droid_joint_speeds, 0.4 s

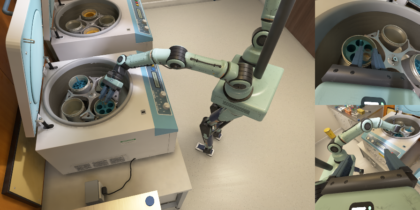R joints -11 1 -3 91 40 88 86, 309 -55 1255, -13 86 -50, 99 15 1, 94. L joints 17 58 -2 51 96 -63 108, 539 565 907, 5 85 -53, 100 -6 0, 27. Torso joints 333. Camera -72 990 1822, 31 -49 -82, -84 -54 0

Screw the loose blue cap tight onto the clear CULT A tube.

[-0.01, 0.00, 0.01, 0.08, 0.08, -0.09, -0.04, 0.00, 0.00, -0.06, 0.02, 0.02, 0.02, -0.01, -0.04, 0.81, 0.000]
